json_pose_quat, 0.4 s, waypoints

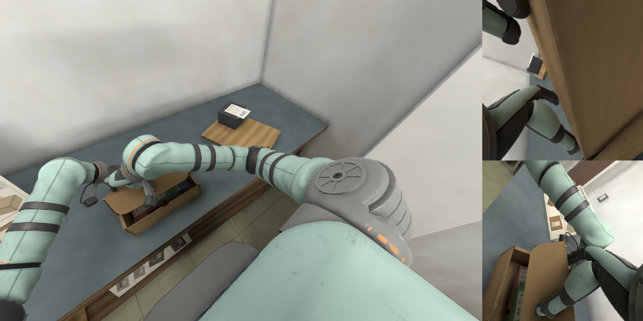R 452 12 160, 21 -5 -98, 60 79 9, 81, tips 16 -9 103, 17 90 104, 3 90 105. L 575 15 57, 26 0 -97, -1 100 -1, 81, tips 13 11 103, 18 -88 105, 4 -89 105. Base. Camera 101 -53 591, 43 -45 -79, -66 -75 6
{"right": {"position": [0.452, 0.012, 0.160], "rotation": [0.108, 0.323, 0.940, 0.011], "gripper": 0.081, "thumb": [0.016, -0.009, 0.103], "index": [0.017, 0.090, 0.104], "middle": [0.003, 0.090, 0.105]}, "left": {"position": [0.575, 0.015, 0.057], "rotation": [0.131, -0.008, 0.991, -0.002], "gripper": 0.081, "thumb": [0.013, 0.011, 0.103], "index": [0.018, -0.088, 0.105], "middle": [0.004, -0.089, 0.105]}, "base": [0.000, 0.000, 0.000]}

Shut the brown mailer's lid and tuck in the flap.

{"right": {"position": [0.444, 0.012, 0.132], "rotation": [0.122, 0.316, 0.940, 0.053], "gripper": 0.071, "thumb": [0.011, -0.005, 0.103], "index": [0.018, 0.089, 0.104], "middle": [0.003, 0.090, 0.106]}, "left": {"position": [0.576, 0.016, 0.057], "thumb": [0.013, 0.010, 0.103], "index": [0.018, -0.089, 0.105]}}
